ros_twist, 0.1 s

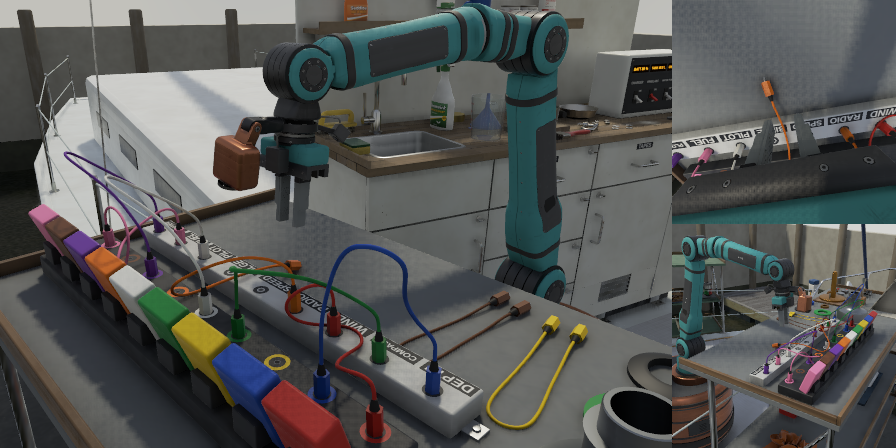R 680 -313 117, 10 -3 -99, 28 96 0, 29. Camera 1389 131 436, -83 -42 -37, -46 89 0

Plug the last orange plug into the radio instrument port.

twist: {linear: {x: -0.021, y: -0.036, z: -0.068}, angular: {x: 0.12, y: 0.58, z: 0.24}}
gripper: {position: 0.029}
